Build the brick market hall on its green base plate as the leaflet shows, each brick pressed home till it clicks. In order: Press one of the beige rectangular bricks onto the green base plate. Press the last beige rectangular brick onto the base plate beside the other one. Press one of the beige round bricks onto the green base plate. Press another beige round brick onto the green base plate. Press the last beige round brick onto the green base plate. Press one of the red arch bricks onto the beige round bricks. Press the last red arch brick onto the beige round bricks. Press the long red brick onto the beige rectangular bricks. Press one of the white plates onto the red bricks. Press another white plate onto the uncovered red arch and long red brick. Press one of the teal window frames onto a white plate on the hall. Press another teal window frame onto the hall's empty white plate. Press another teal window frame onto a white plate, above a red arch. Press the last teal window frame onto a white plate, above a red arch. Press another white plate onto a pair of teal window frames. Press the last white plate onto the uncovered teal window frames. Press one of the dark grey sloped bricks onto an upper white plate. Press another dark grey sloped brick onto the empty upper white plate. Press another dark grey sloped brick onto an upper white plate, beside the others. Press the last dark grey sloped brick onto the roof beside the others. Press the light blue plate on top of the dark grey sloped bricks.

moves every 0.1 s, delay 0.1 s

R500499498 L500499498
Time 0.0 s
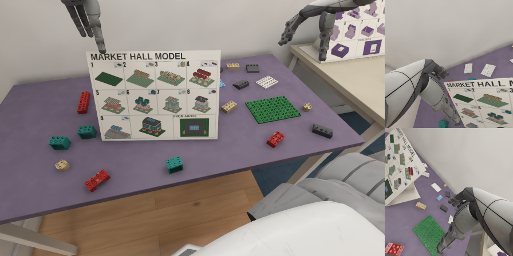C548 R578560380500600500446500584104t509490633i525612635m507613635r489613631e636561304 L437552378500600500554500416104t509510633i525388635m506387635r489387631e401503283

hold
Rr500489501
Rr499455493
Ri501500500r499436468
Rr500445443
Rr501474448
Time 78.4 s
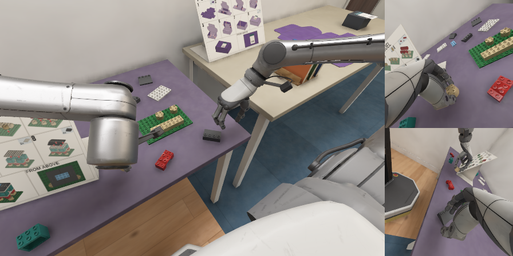C548 R532612358501600498405501467042t514521634i526580636m507580636r489543571e623535325 L452612320499600499570500429023t515470634i526430635m507431635r489453560e391529286

L501501554502506499500t501473491
L499501555502506499500t501473491
L499501555501505500500t501473491
L499501555501506500500t501473491
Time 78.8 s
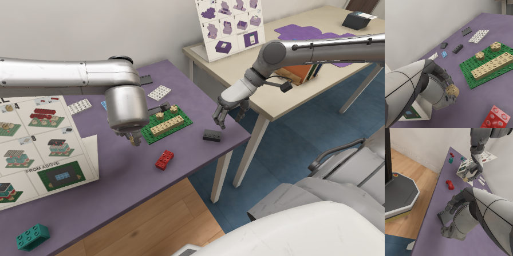C548 R532612358501600498405501467042t514521634i526580636m507580636r489543571e623535325 L454613343500600499564499423023t515470634i526430635m507431635r489453560e396530289

L499501553502506500500t501473491
L498502550502505499500t501473490
L498504542502504499500t501473490
L498507530502503500500t501473491
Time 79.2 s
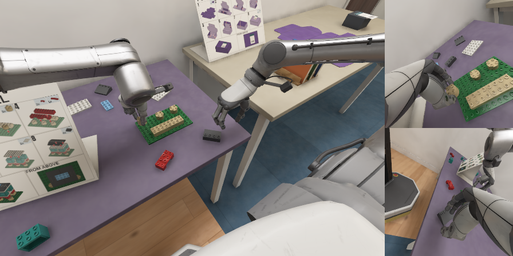C548 R532612358501600498405501467042t514521634i526580636m507580636r489543571e623535324 L455614365500600498558499419023t515470634i526430635m507431635r489453560e403534294

L497507517502502500500t501474491i498514495
L497506507t501474491
L497503502t501477493i498512496m499510496
Lt501477493
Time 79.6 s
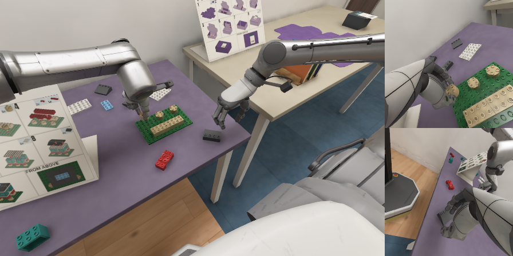C548 R532612358501600498405501467042t514521634i526580636m507580636r489543571e623535324 L454617372500600499556499417023t515470634i526430635m507431635r489453560e406538296

Lt501477493
Lt501477493
Lt501477493
Lt501477492
Lt501477492
Lt500477493
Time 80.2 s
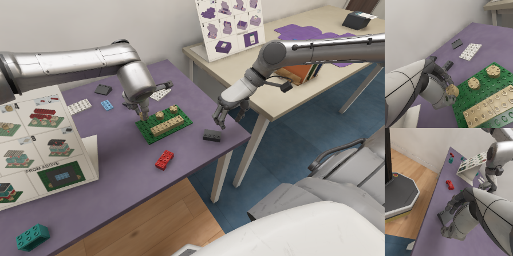C548 R532612358501600498405501467042t514521634i526580636m507580636r489543571e623535324 L454618372500600500556500417024t515470634i526430635m506431635r489453560e406538296

Lt500477493
Lt500478493
Lt500477493
L499499498t500477493
Lt500477493
L499499498t500477493
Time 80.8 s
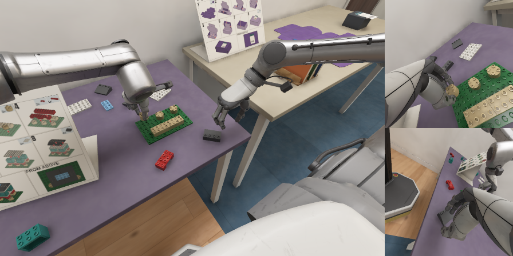C548 R532612358501600498405501467042t514521634i526580636m507580636r489543571e623535324 L454618372500600500556500417024t515470634i526430635m506431635r489453560e406538296

Lt500477492
Lt500477492
Lt500477493
L499502498t500478493m500510496
L499505498t500478493
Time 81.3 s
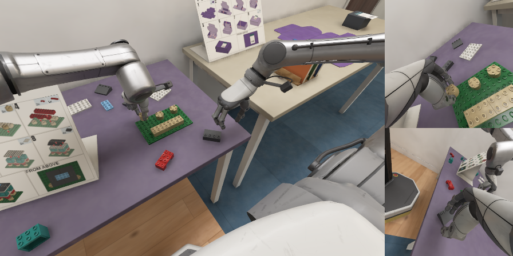C548 R532612358501600498405501467042t514521634i526580636m507580636r489543571e623535324 L454618372500600500556500417023t515470634i526430635m506431635r489453560e406538296

L499510498t500477493
L499513498t500477493
L500513498t500477493
L500509498t500477493
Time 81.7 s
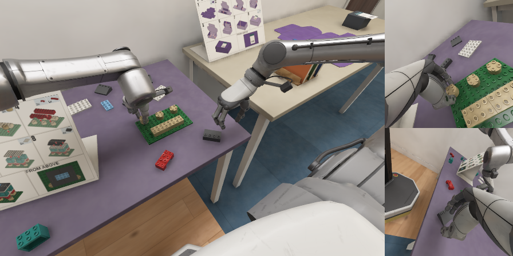C548 R532612358501600498405501467042t514521634i526580636m507580636r489543571e623535324 L453623372500600500556500417024t515470634i526430635m506431635r489453560e406541296

L500505498t500477493
L500503498t500477493
Lt499477492
Lt499477492
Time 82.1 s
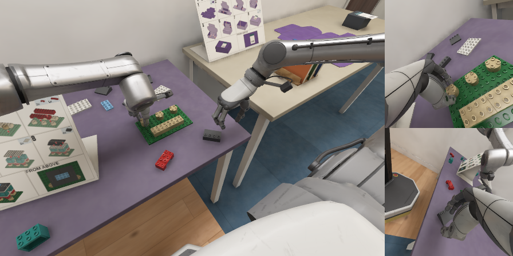C548 R532612358501600498405501467042t514521634i526580636m507580636r489543571e623535324 L454625372500600500556500417023t515470634i526430635m506431635r489453560e406543296

Lt500476492
Lt499476492
Lt500474491i498514495m500512495
Lt500474491
Lt500474491
Lt500474491i498514496
Lt500474491
L500500499t500474491
L500502499t500474491
L500505499t500474491
L500507499t500474491
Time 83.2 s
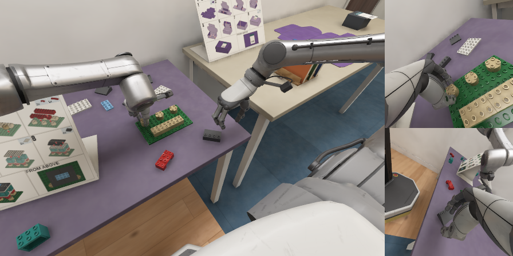C548 R532612358501600498405501467042t514521634i526580636m507580636r489543571e623535324 L454625372500600500556500417023t515470634i526430635m507431635r489453560e406543296

L500509499t500474491
L500509499t500474491
L500510499t500473491i498513496m499511496
L500511499t503473491m499512495
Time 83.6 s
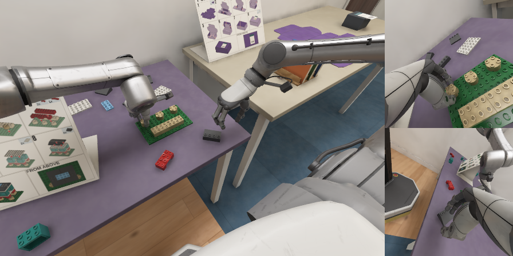C548 R532612358501600498405501467042t514521634i526580636m507580636r489543571e623535325 L453626372500600501556500417023t515470634i526430635m507432634r489453560e406544297

Lt503473491
Lt503473491
Lt503473491
Lt503473491
Lt503473491
Lt503473491
Lt503473491
Lt503473491
Lt503468489i497514496m500513495
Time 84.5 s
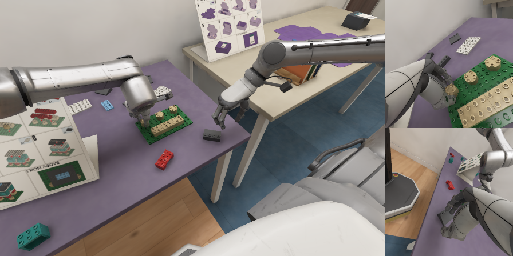C548 R532612358501600498405501467042t514521634i526580636m507580636r489543571e623535325 L453627373500600501556500417023t515470634i526431635m506432634r489453560e406544297

L500507499t504465486i497516495m500515494
L500504499t504464486
L500502499t504464485i497517494m500516493
L500500499t503472490i498513496m500512495
L500499499t501490498i499505499m500504499
Lt500501500i500499500m500500499
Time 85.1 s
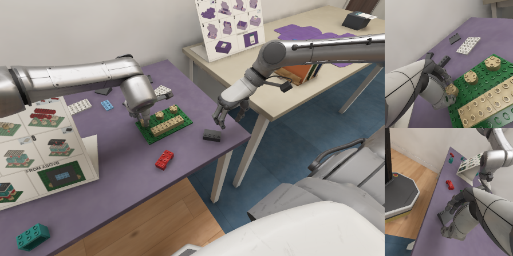C548 R532612358501600498405501467042t514521634i526580636m507580636r489543571e623535325 L454626372500600500556500417023t515470634i526430635m506432634r489453560e406543296

Lm500499500
Lt500501500
Li500499500m500499500
Lt500502500i500497500m500497500
Lt499506500i500493500m500491500r500501503
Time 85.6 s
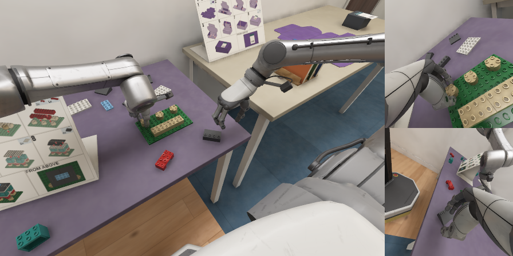C548 R532612358501600498405501467042t514521634i526580636m507580636r489543571e623535324 L454626372500600500556500417027t515473634i526428635m506430634r489453560e406543296

Lt499507500i500493500m501490501r500501506
Lt499504500m501493501
Lr500501506
Lr500502505
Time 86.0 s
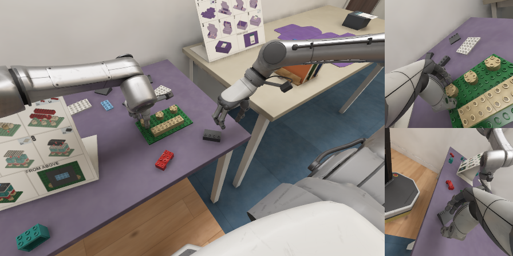C548 R532612358501600498405501467042t514521634i526580636m507580636r489543571e623535324 L454626372500600500556500417042t514479634i526421635m506420635r489454565e406543296

Li499500500r500502504
L499497499
L499494498r500500501
L500490497r500500501
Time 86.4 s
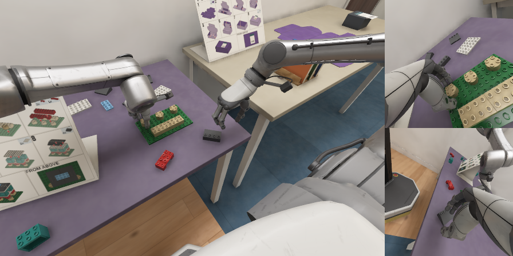C548 R532612358501600498405501467042t514521634i526580636m507580636r489543571e623535324 L454626372500600500556500417042t514478634i526420635m507420635r489457570e406543296

L502486496501499500500i500499500
L505483490501496500500
L510483482500494500500
L515487472499492500500
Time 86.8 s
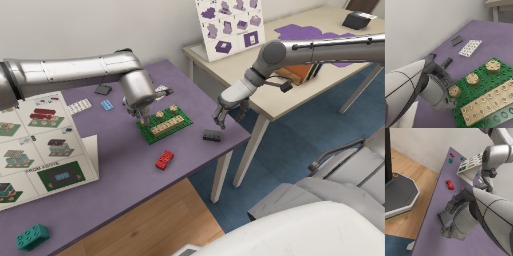C548 R532612358501600498405501467042t514521634i526580636m507580636r489543571e623535324 L455621370500600501558501419042t514478634i525420635m507420635r489457571e406539296

L519492465499490500500
L523496460500488500500
L525498456499488500500
L525498455499488500500e517503507
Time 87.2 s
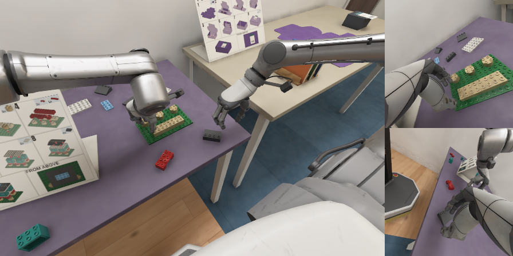C548 R532612358501600498405501467042t514521634i526580636m507580636r489543571e623535324 L462617356501600501569500428043t514478634i525420635m507420635r489457571e409535297

L524498456499488501500e518505507
L522501460499488501500
L519503466499488500500e522501507
L514505475499489500500e521497506
